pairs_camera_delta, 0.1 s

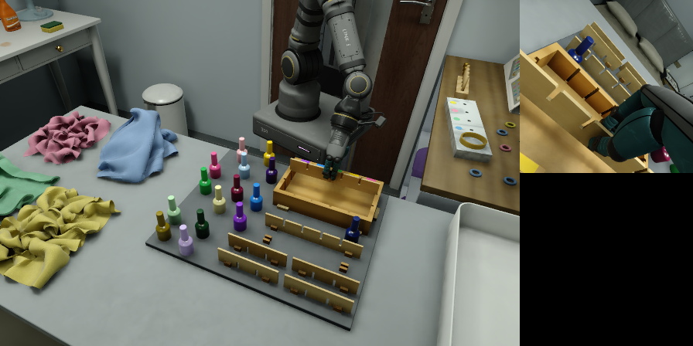R 179 5 903, -5 78 62, -49 52 -70, 1, tips 13 30 105, 17 43 106, 3 44 105. Base. Camera 1439, 1 -77 -64

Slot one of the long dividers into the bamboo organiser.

position x=+4 y=+0 z=+2 rotation rx=+0.0 ry=+0.2 rz=-0.2 grip=-1 thumb thumb_x=+1 thumb_y=+6 thumb_z=-2 index index_x=+0 index_y=-1 index_z=-1 middle middle_x=+0 middle_y=-1 middle_z=+0 | base forward=+0 left=+0 turn_left=+0.0
